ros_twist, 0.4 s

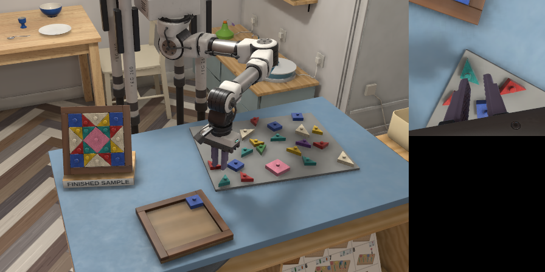R 764 -51 82, 1 1 -100, -84 -55 -1, 21. Base. Camera 1810 -553 936, -77 33 -54, 39 92 1

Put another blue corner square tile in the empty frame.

twist: {linear: {x: -0.111, y: 0.180, z: -0.026}, angular: {x: -0.01, y: 0.01, z: -0.15}}
gripper: {position: 0.021}
cmd_vel: {linear: {x: 0.000, y: 0.000}, angular: {z: 0.000}}
